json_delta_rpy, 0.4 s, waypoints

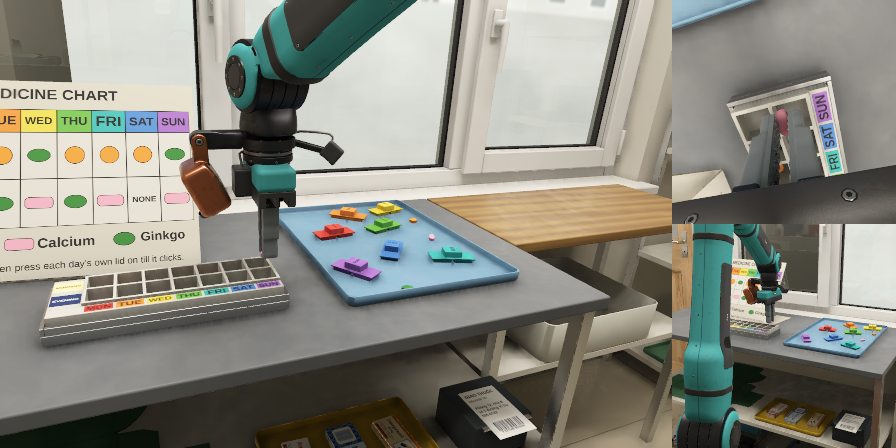R 682 94 75, 0 -1 -100, -99 17 0, 9. Camera 109 324 331, 81 -48 -34, -49 -87 5

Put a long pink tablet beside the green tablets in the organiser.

{"arm": {"position": {"x": 4.3, "y": 77.8, "z": -21.1}, "rotation": {"roll": 0.5, "pitch": -0.1, "yaw": 2.6}, "grip": 0.07}}
